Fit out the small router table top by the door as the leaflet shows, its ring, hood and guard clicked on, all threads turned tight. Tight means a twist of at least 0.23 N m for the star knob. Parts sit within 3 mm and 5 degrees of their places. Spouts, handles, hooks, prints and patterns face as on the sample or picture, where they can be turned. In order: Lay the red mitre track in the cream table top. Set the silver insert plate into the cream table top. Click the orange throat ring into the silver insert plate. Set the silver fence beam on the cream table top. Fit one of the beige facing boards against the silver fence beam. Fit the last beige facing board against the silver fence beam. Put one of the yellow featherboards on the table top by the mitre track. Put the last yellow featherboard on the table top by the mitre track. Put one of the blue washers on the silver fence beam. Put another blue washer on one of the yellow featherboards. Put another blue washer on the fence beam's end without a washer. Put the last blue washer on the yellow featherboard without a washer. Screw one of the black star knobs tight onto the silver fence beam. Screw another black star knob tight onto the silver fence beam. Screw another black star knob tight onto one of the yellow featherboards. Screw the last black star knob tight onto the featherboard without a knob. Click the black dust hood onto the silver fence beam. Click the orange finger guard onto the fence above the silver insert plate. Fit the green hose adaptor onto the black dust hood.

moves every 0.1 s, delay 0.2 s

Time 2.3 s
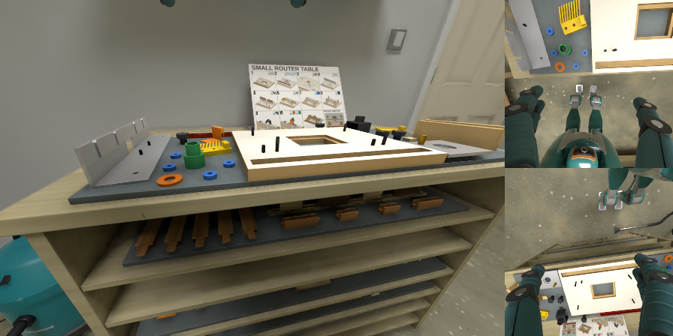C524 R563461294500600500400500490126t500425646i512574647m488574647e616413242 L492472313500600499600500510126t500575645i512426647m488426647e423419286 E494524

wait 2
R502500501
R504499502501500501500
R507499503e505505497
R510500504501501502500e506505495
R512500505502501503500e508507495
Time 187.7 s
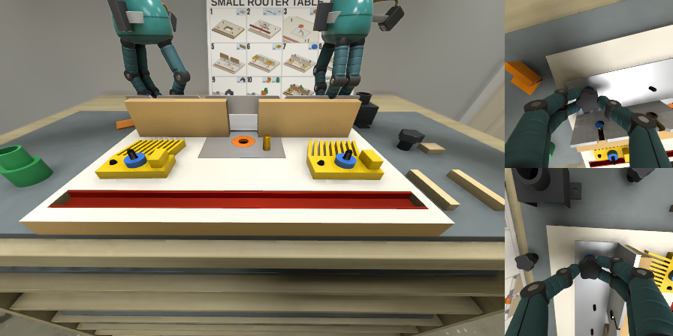C537 R535524335500600500499500400023t500479645i512518646m488519647e594475291 L457524335499600500593501462022t500520645i512481646m488481646e398459290 E500538

R499500498501529500500 L500500500500528500500
R499500499501516500500 L500500500500516500500
R499500499501508500500 L500500500500508500500
hold
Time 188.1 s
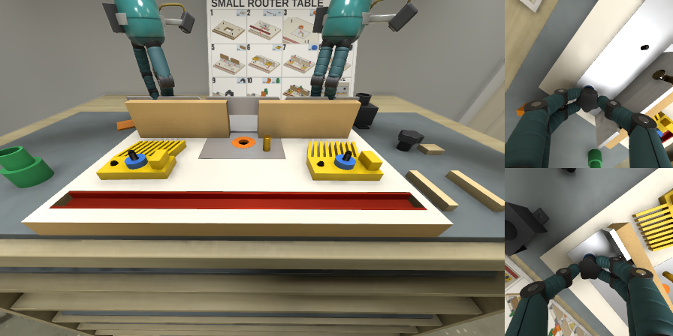C537 R535524335500600500443500418023t500479645i512518646m488519647e594476291 L457525335499600500557500418022t500520645i512481646m488481646e399458290 E500538

R499500499500502500500
hold
hold
R499500499500511500500 L500500500500507500500
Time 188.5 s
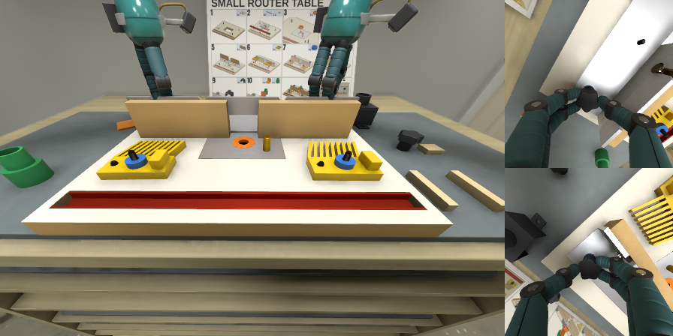C537 R535524335500600501438501421023t500479645i512518646m488519647e594476291 L457525335499600500552500415022t500520645i512481646m488481646e399458290 E500538

R499500499500520500500 L500500500500512500500
R499500499500524500500 L500500500500514500500
R499500499500525500500 L500500500500514500500
R499500499500518500500 L500500500500511500500
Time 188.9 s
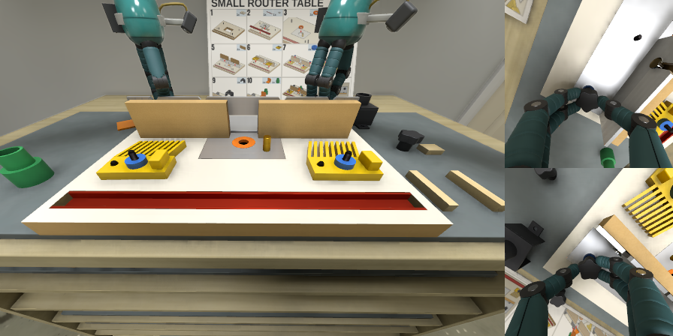C537 R535524335500600500426501433023t500479645i512518646m488519647e594477291 L457525335499600500544500410022t500520645i512481646m488481646e399459290 E500538

R500500499500510500500
Rt500526488i500484494 L500500500500504500500
hold
hold
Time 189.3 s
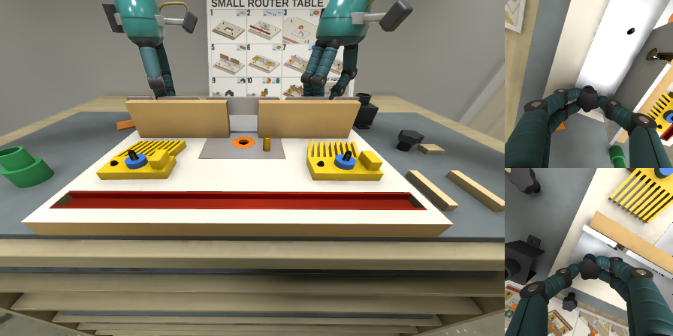C537 R535524335501600500414501449023t500478645i512518646m488519647e594477291 L457525335499600500534500406022t500520645i512481646m488481646e399459290 E500538

Rt500520492i500487495m500484494 Lt500481492i500516494m500515494
Rt500507498i500496499m500494499 Lt500493498i500506499m500505499
Rt500499500i500501500m500501500 Lt500501500i500499500m500499500
R499500499500503500500t500498500i500502500m500502500 Lt500502500i500498500m500498500
Rt500498500i500503500m500503500 Lt500503500i500497500m500496500
Lm500497500
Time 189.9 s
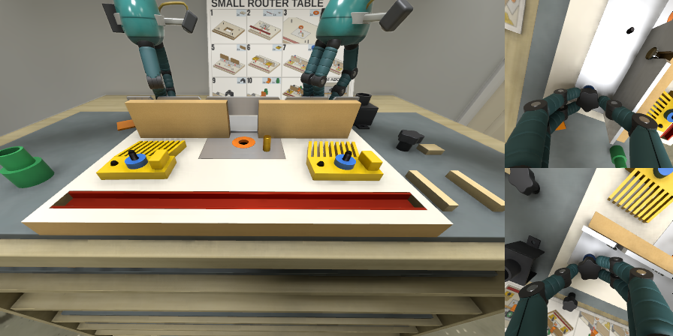C537 R535524335501600500414501449027t500476646i512518646m488521647e594478291 L456525335498600500533500406025t500522645i512479647m488480647e399459290 E500538

hold
R500500501i500503500 Lm500498500
Rt500501499
R500495500 L500495499m500499500
R500489500 L500487499
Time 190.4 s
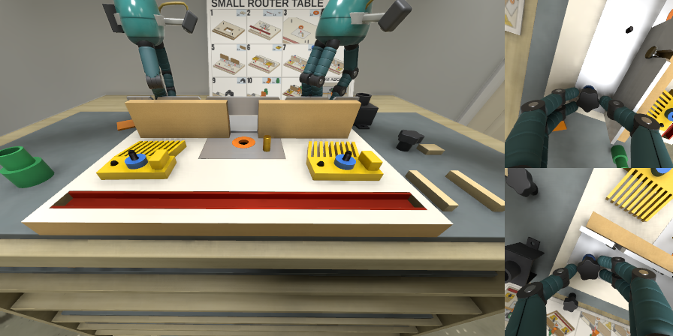C537 R535524335501600500413501451031t500474646i512521646m488523647e594478291 L457525335499600500532500405030t500524645i512477647m488477647e399459290 E500538

R500480503500497500500i500499500e501480504 L496475500500498500500
R499475507500492500500t500501500i500501500m500501500e499474506 L489466500500496500500i500499500
R498477516500483500500e492479507 L476461500500493500500
R497486526500474500500t500499501i500503501m500502500 L463460501500490500500
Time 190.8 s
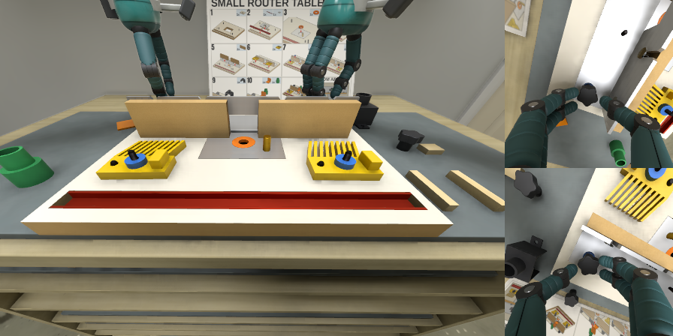C537 R535520335500600500414501449031t500475645i512522646m488523647e594474292 L456519335499600500533500405031t500524645i512477647m488476647e398456289 E500538

R495499536500465500500 L452466501499487500500
R494510541500459500500i500502500 L448476501499485499500
R495518541500459500500i500501500 L452486501499486499500
R496522538501462500500 L460495500499489500500e484493483
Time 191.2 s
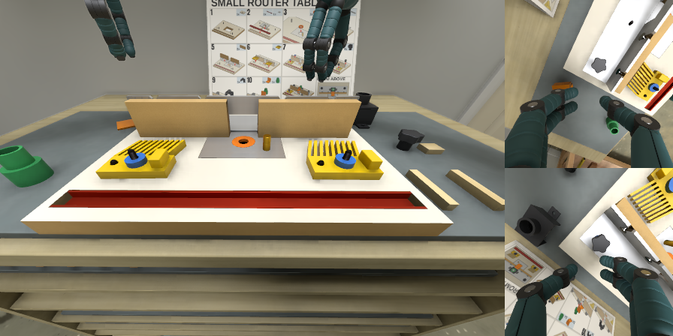C537 R533513346500600500438500422033t500474645i512524647m488524647e587467296 L441502335499600500546500411031t500524645i512476647m488476647e390448282 E500538

R497523530501469500500 L474503500500493500500
R498521522501477500500 L487506501500496501500
R499516514501486500500 L495505500
R499512507501493499500 L499502500
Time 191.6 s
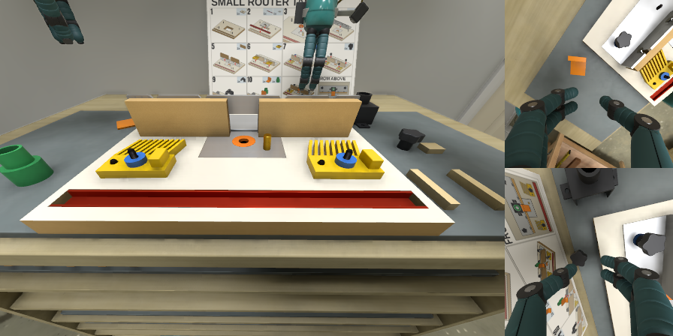C537 R532522362500600499488499401034t500474646i512525647m488525647e573467300 L425499335500600499560499420031t500524645i512476647m488476647e382445275 E500538

R500507503
R500503501500499500500
hold
hold
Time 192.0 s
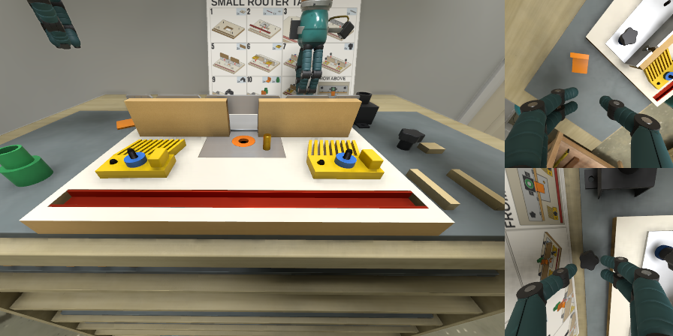C537 R531527366500600500501500400034t500474646i512525647m488525647e567469300 L423500335499600499561499421031t500524645i512476647m488476647e382446274 E500538

hold
R501503500
R501507500
R501512500500499500500
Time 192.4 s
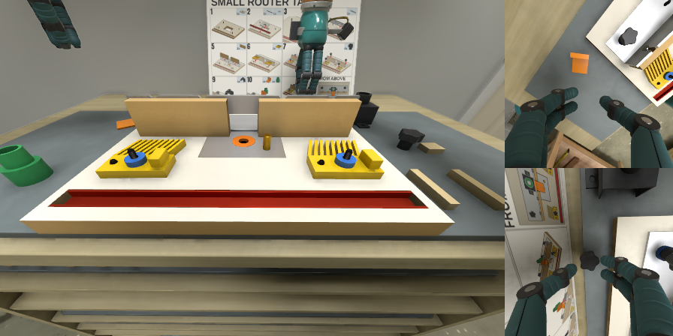C537 R531527366500600500502500400034t500474646i512525647m488525647e567469300 L423500335499600499561499421031t500524645i512476647m488476647e382446275 E500538

R500513501
R500511501
R500508500
hold
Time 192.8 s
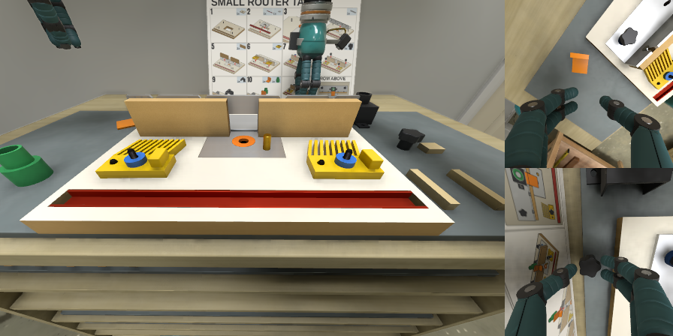C537 R531532366500600500503500400034t500474646i512525647m488525647e567471300 L423500335499600499561499421031t500524645i512476647m488476647e382446275 E500538

R500502500
Rt500504500i500496500m500495500
Rt500505500i500495500m500494500
Rt500505500i500495500
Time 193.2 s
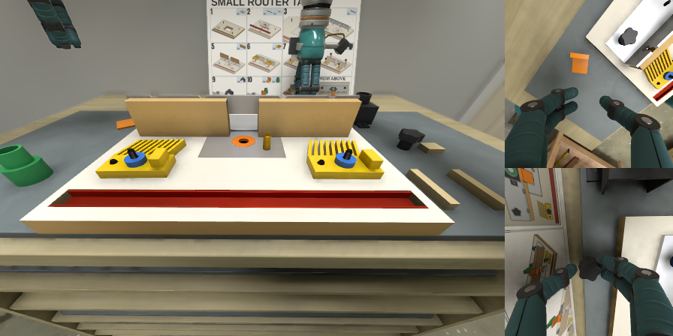C537 R532534366500600500503500400034t500474646i512525647m488525647e566472300 L423500335499600499561499421031t500524645i512476647m488476647e382446275 E500538

Rt500505500i500495500m500494500
Rt500500499i500495500m500499499
Rt500502499i500499499m500497499
Rt500512496i500493498m500491497
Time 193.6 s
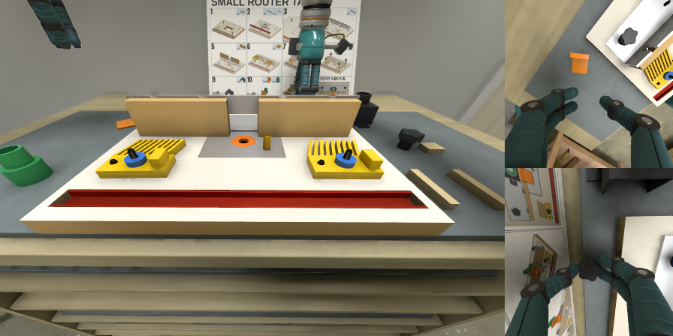C537 R532534366500600500503500400025t500478646i512520647m488520648e566472300 L423500335499600499561499421031t500524645i512476647m488476647e382446275 E500538

Rt500522492i500487495m500484495
Ri500486495m500484494
hold
Ri500485495m500483494
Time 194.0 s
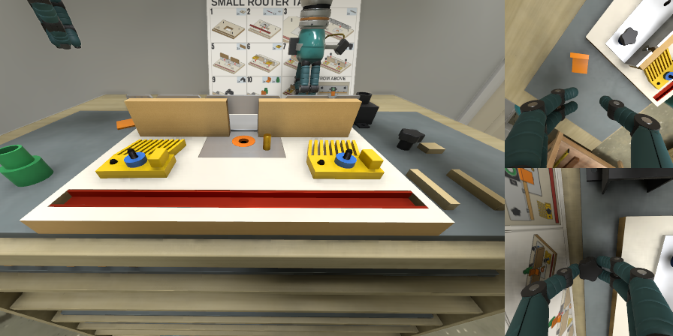C537 R532534366500600500503500400022t500480645i512519647m488520647e566472300 L423500335499600499561499421031t500524645i512476647m488476647e382446275 E500538

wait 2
R500494500
R500488499
R498479497500496500500
R495473494500489500500
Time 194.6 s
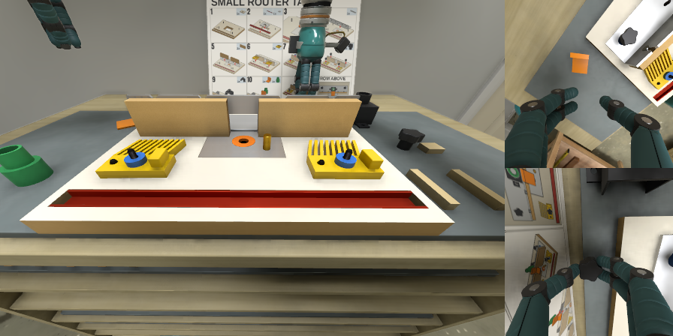C537 R532532366500600500503500400022t500480645i512519646m488519647e566471300 L423500335499600498561499421031t500524645i512476647m488476647e382446275 E500538

R487469488500476500500
R481470481500464500500
R477473475500455500500
R474477473499450500500
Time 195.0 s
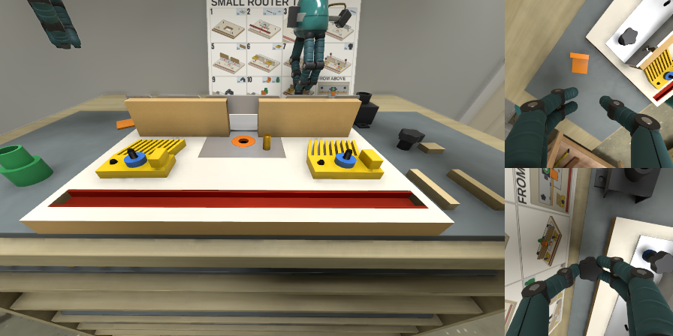C537 R528521362500600500528500404022t500480645i512519646m488519647e569466300 L423500335499600499561499421031t500524645i512476647m488476647e382446274 E500538

R473482472499448500500t500520492i500485494
R472486472499447500500t500522490i500483493m500481492
R472488472500447500500t500524488i500481492m500479491
R472490471500447500500t500526488i500480492m500478491
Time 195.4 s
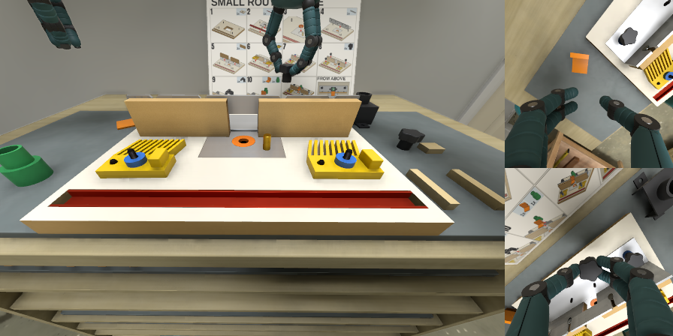C537 R516511350500600500586500449022t500480645i512519646m488519647e571462300 L423500335499600498561499421031t500524645i512476647m488476647e382446275 E500538

R473492472499447500500
R473493472499447500500t500525488
R472494472500447500500
R472496472500447500500
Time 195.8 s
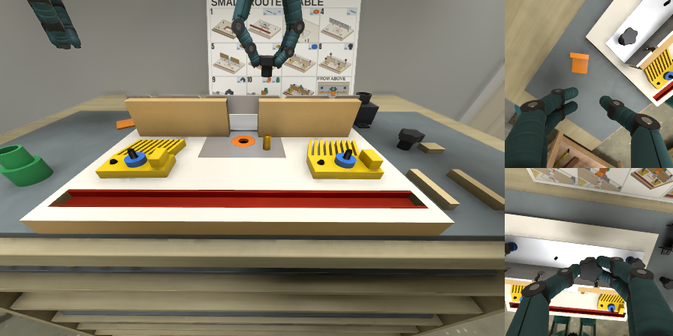C537 R504507338500600500596500527021t500481645i512519646m488519647e568460301 L423500335499600498561499421031t500524645i512476647m488476647e382446275 E500538

R473497472500448500500
R473498472499448500500
R473499472499447500500
R472500472500447500500
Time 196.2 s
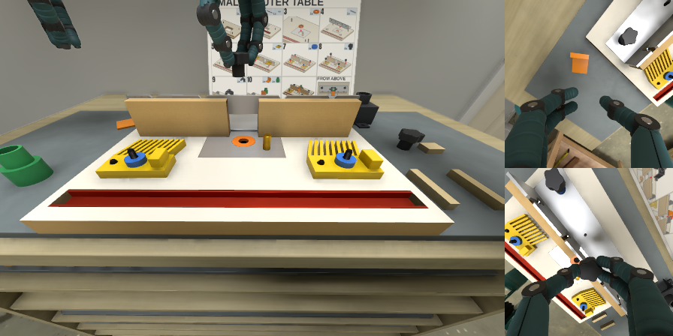C537 R492505326500600501549499587021t500481645i512519646m488519647e562459301 L423500335499600499561499421031t500524645i512476647m488476647e382446275 E500538

R472501472500447500500
R473502472500447500500
R473504473500447500500
R473506473500448500500
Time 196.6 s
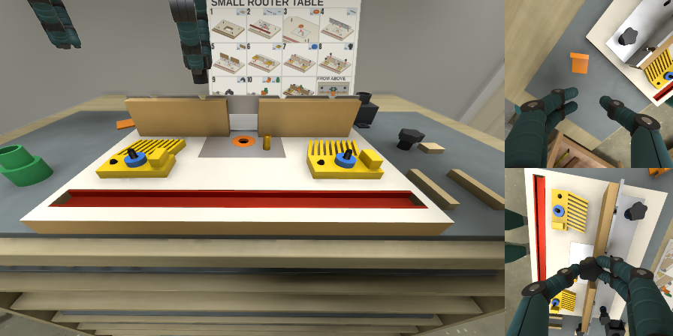C537 R480505313500600500471500596021t500481645i512519646m488519647e554458301 L423500335499600499561499421031t500524645i512476647m488476647e382446275 E500538

R473510473499448500500
R474513474499450500500
R478516478500458500500
R484517483500468500500
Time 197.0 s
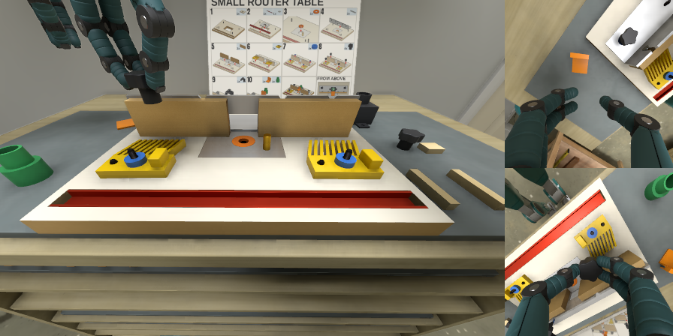C537 R468509301500600500412500547021t500481645i512519646m488519647e543459300 L423500335499600499561499421031t500524645i512476647m488476647e382446275 E500538

R491516490500480500500
R496513496500491501500
R499508498
R499502499500499500500
